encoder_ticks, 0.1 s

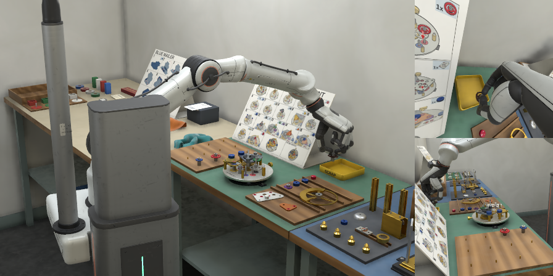R joints 81 54 54 -46 55 41, 127 -825 78, -1 2 -100, -49 -87 -1, 0, tips 24 52 155, 26 77 158, 10 64 89, -14 61 80, -32 60 72. Torso joints 519. Base. Camera -1591 372 872, 87 -36 -34, -38 -92 0
2965,2665,2663,1522,2673,2509,0,24,52,155,26,77,158,10,64,89,-14,61,80,-32,60,72,519,0,0,2048

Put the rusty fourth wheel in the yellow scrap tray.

2974,2705,2623,1541,2640,2499,1,26,62,150,28,66,152,10,64,90,-14,61,80,-31,60,72,519,0,0,2048
